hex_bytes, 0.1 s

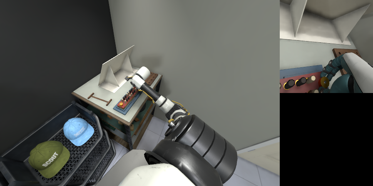R -23 537 594, 0 100 0, -32 0 95, 18, tips 15 31 124, 24 63 126, 6 64 126, -10 41 57, -22 41 51. Base. Head -46 45. Camera 603, 1 72 69, 100 -1 0

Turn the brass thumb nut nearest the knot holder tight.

8017F88088037F35F6C178047E880480881F8017F7810803800800800800800800800800800800800
